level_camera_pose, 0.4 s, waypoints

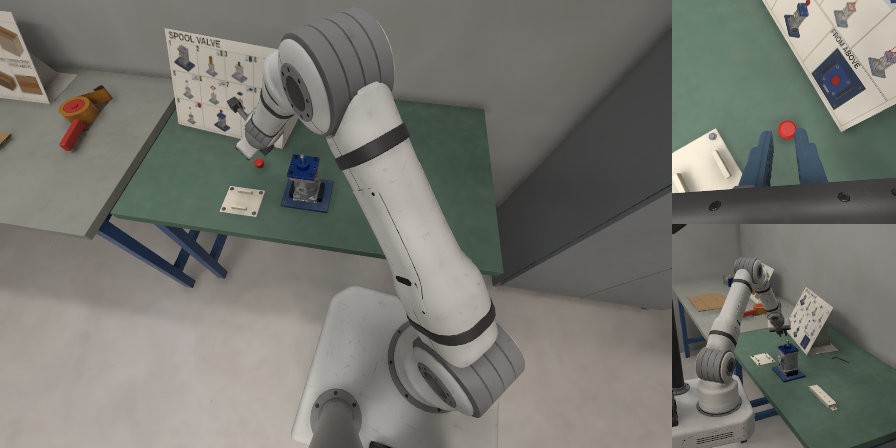R -243 622 595, -39 78 49, 63 -16 76, 20. Camera 767, 0 88 47, 100 0 0
R439656399461578549563484576020

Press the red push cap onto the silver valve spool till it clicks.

R436668400486578561596495529021
